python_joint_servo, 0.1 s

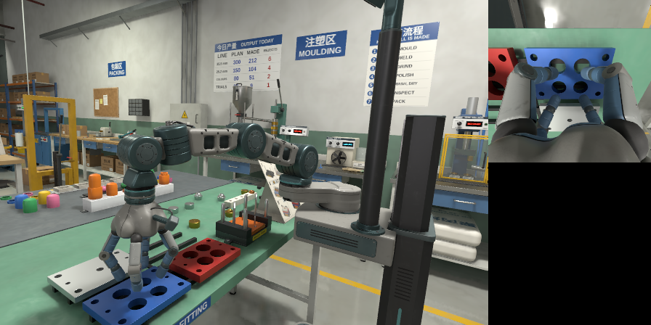R joints -38 -39 67 34 1 79 31, 319 631 879, 0 0 -100, 71 71 0, 61, tips 0 -40 158, 41 0 158, 0 40 157, -40 0 157. Torso joints 579. Base. Camera -150 972 1207, 53 -83 -15, -84 -54 5
arm.servo_j([-0.663, -0.672, 1.166, 0.600, 0.014, 1.374, 0.535])
arm.gripper.move(0.061)
arm.move_thumb(0.000, -0.040, 0.158)
arm.move_index(0.041, 0.000, 0.158)
arm.move_middle(0.000, 0.040, 0.157)
arm.move_ring(-0.040, 0.000, 0.157)
torso.move(0.579)
base.move(0.000, 0.000, 0.000)

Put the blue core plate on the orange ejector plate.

arm.servo_j([-0.664, -0.671, 1.175, 0.601, 0.014, 1.363, 0.535])
arm.gripper.move(0.059)
arm.move_thumb(0.000, -0.038, 0.157)
arm.move_index(0.037, 0.000, 0.157)
arm.move_middle(0.000, 0.038, 0.157)
arm.move_ring(-0.038, 0.000, 0.157)
